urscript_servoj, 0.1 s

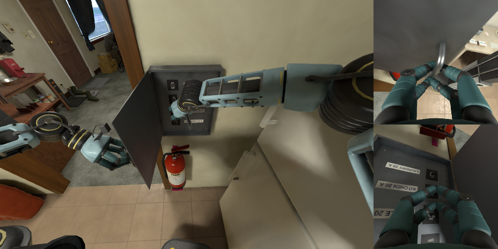R joints 120 2 -120 85 -90 40 147, 574 111 1226, 54 33 -77, -52 85 0, 0, tips 19 -6 130, 19 7 130, -19 7 130, -19 -7 130. L joints 52 106 -61 129 -37 60 -155, 335 236 1203, 4 -76 -65, -95 -22 20, 0, tips 18 3 129, 19 -4 131, -19 -12 133, -19 -5 126. Torso joints 878. Camera 140 14 1582, 72 9 -69, 13 -99 0
servoj([2.0970, 0.0428, -2.0863, 1.4752, -1.5639, 0.7064, 2.5636]) # right
rq_move(255) # right
set_thumb([0.019, -0.006, 0.130]) # right
set_index([0.019, 0.007, 0.130]) # right
set_middle([-0.019, 0.007, 0.130]) # right
set_ring([-0.019, -0.007, 0.130]) # right
servoj([0.9124, 1.8465, -1.0586, 2.2597, -0.6523, 1.0528, -2.7014]) # left
rq_move(255) # left
set_thumb([0.018, 0.003, 0.129]) # left
set_index([0.019, -0.004, 0.131]) # left
set_middle([-0.019, -0.012, 0.133]) # left
set_ring([-0.019, -0.005, 0.126]) # left
set_torso([0.878])

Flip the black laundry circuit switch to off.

servoj([2.0945, 0.0429, -2.1018, 1.4961, -1.5988, 0.6812, 2.5979]) # right
set_thumb([0.019, -0.004, 0.129]) # right
set_index([0.019, 0.003, 0.129]) # right
set_middle([-0.019, 0.003, 0.129]) # right
set_ring([-0.019, -0.003, 0.129]) # right
servoj([0.9138, 1.8560, -1.0662, 2.2634, -0.6364, 1.0577, -2.7094]) # left
set_thumb([0.018, -0.016, 0.116]) # left
set_index([0.019, 0.029, 0.104]) # left
set_middle([-0.019, 0.030, 0.103]) # left
set_ring([-0.019, -0.028, 0.107]) # left
